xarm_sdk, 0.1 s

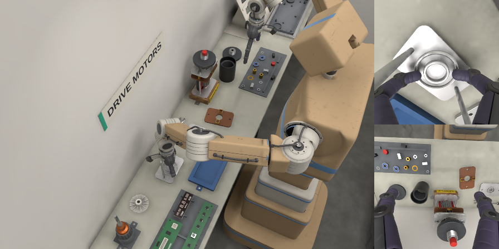R 339 -214 316, 0 0 -100, 0 100 0, 126, tips 0 -74 146, 0 74 147. L 487 303 12, 0 0 -100, 75 -67 0, 46, tips 0 32 130, 0 -31 130. Base. Camera 59 874 1388, 28 -49 -83, -89 -45 -4
right.set_servo_cartesian([339.3, -214.0, 316.3, -180.0, -0.1, 180.0])
right.set_gripper_position(850)
right.move_thumb(0.0, -74.4, 146.1)
right.move_index(0.0, 73.6, 146.7)
left.set_servo_cartesian([486.8, 303.4, 11.8, 179.9, -0.3, 48.2])
left.set_gripper_position(311)
left.move_thumb(0.0, 31.6, 129.6)
left.move_index(0.0, -31.1, 130.3)
base.move(0.0, 0.0, 0.0)

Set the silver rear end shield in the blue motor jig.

right.set_servo_cartesian([339.5, -213.8, 316.2, -180.0, -0.2, 180.0])
left.set_servo_cartesian([486.4, 303.7, 11.0, 180.0, -0.3, 48.3])
left.set_gripper_position(230)
left.move_thumb(0.0, 24.4, 129.9)
left.move_index(0.0, -26.3, 130.5)
base.move(0.2, 0.0, 0.0)
